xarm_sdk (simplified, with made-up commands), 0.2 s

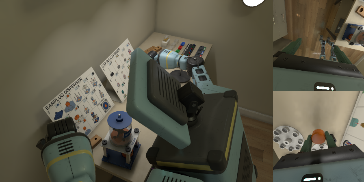R 496 -625 76, 0 0 -100, 95 31 0, 43. L 398 291 356, 0 -1 -100, 0 -100 1, 110. Base. Camera 41 583 1048, 33 -70 -63, -91 -43 1
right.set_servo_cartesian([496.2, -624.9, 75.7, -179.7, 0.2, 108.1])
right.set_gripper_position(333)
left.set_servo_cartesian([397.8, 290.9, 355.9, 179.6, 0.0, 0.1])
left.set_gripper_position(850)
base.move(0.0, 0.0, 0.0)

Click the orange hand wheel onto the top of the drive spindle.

right.set_servo_cartesian([493.4, -595.4, 118.7, -179.5, 0.1, 108.1])
right.set_gripper_position(254)
left.set_servo_cartesian([397.8, 291.1, 355.8, 179.6, 0.0, 0.1])
base.move(0.1, 0.2, 0.0)
